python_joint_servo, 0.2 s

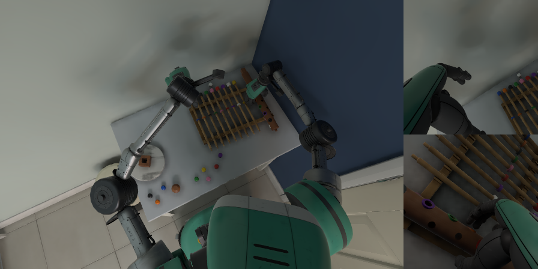R joints 64 45 -47 55 74 -88 -86, 562 -413 39, -2 -40 -92, 6 91 -40, 54, tips 15 12 124, 24 81 125, 6 82 125, -10 40 66, -22 39 60. L joints 103 13 -65 83 61 -92 62, 564 -63 381, 0 -16 -99, -100 7 -2, 96, tips 15 12 123, 23 -106 124, 6 -106 125, -10 -40 67, -22 -39 60. Torso joints 229. Base. Camera 171 72 1079, 31 -14 -94, -44 -90 -1
right.servo_j([1.116, 0.781, -0.823, 0.955, 1.298, -1.539, -1.494])
right.gripper.move(0.054)
right.move_thumb(0.015, 0.012, 0.124)
right.move_index(0.024, 0.081, 0.125)
right.move_middle(0.006, 0.082, 0.125)
right.move_ring(-0.010, 0.040, 0.066)
right.move_little(-0.022, 0.039, 0.060)
left.servo_j([1.800, 0.225, -1.138, 1.449, 1.059, -1.601, 1.089])
left.gripper.move(0.096)
left.move_thumb(0.015, 0.012, 0.123)
left.move_index(0.023, -0.106, 0.124)
left.move_middle(0.006, -0.106, 0.125)
left.move_ring(-0.010, -0.040, 0.067)
left.move_little(-0.022, -0.039, 0.060)
torso.move(0.229)
base.move(0.000, 0.000, 0.000)

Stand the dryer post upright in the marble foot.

right.servo_j([1.116, 0.781, -0.823, 0.955, 1.298, -1.540, -1.493])
right.gripper.move(0.036)
right.move_thumb(0.015, 0.024, 0.124)
right.move_index(0.024, 0.071, 0.125)
right.move_middle(0.006, 0.071, 0.125)
right.move_ring(-0.011, 0.040, 0.066)
right.move_little(-0.021, 0.040, 0.060)
left.move_middle(0.005, -0.106, 0.125)
left.move_little(-0.021, -0.038, 0.060)
